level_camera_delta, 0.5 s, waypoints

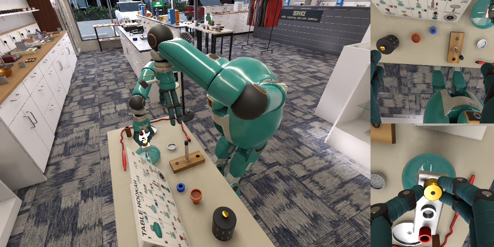R -241 621 719, -1 100 -1, -82 -2 -57, 17, tips 0 -18 145, 12 15 146, -12 15 146. L -73 325 544, 0 100 0, -40 0 92, 126, tips 0 75 145, 12 -74 147, -12 -74 147. Base. Camera 818, -2 58 81, 100 4 0

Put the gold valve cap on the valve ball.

R502502500499633498484t500520491i500484494m500482492 L500499500500500500500 B500500500
